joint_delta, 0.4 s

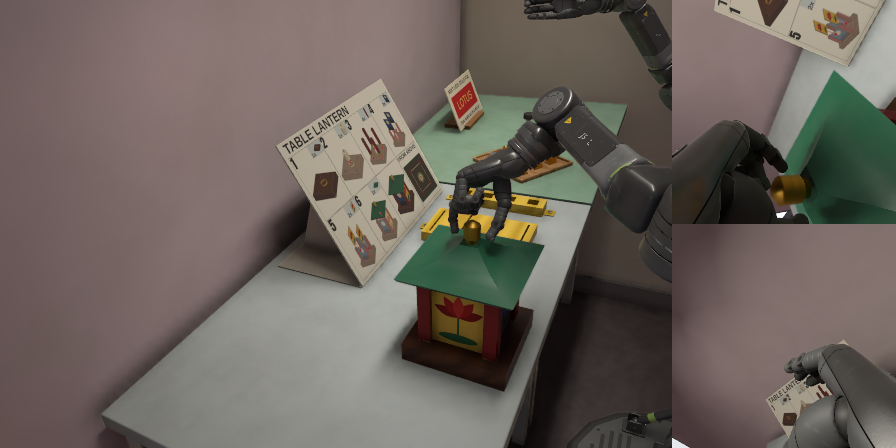R joints 39 56 6 114 -83 53 -101, 442 -251 492, 16 99 3, 99 -17 3, 96, tips 15 -12 123, 21 106 124, 4 106 125, -13 107 122, -28 104 102. L joints 99 71 -88 126 50 -94 37, 429 378 241, 2 55 -84, -100 4 0, 28, tips 15 -17 124, 15 -76 125, 7 -44 73, -10 -40 64, -21 -39 58. Torso joints 379. Base. Camera 199 1169 725, 46 -74 -49, -87 -48 -9

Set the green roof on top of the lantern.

L517495516493522483484501t500500500i501499500m500500501r500500502l500500502 B500500500
